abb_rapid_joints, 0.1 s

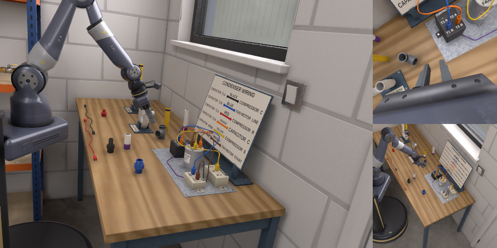R joints 51 33 106 -17 14 24, 350 -380 128, 24 -41 -88, -86 -51 0, 25. Torso joints 500. Base. Camera -786 -927 517, 90 31 -30, 36 -93 12
MoveAbsJ [50.7,33.1,105.6,-17.2,14.0,24.5], vmax, fine, tool0;
g_MoveTo 25.3;
Set_torso [500.3];
Set_base [0.0,0.0,0.0];

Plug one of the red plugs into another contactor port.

MoveAbsJ [45.0,32.0,104.0,-16.8,25.9,36.6], vmax, fine, tool0;
g_MoveTo 30.2;
Set_base [0.1,-0.1,0.0];
